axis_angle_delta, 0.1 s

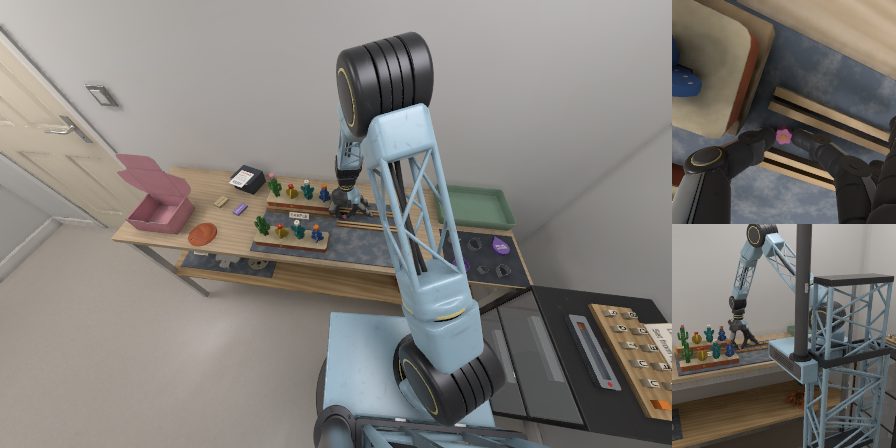R 650 213 852, 0 0 -100, 28 -96 0, 17, tips 0 -22 175, 30 120 161, 0 18 177, -30 116 165. Camera 13 209 1650, 59 4 -81, 7 -100 0

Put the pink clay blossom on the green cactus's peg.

position: 0.0 0.0 0.8; gripper: 0.2; thumb: 0.0 0.7 -0.2; index: 0.0 -0.8 0.6; middle: 0.0 -1.0 -0.3; ring: 0.0 -0.5 0.4
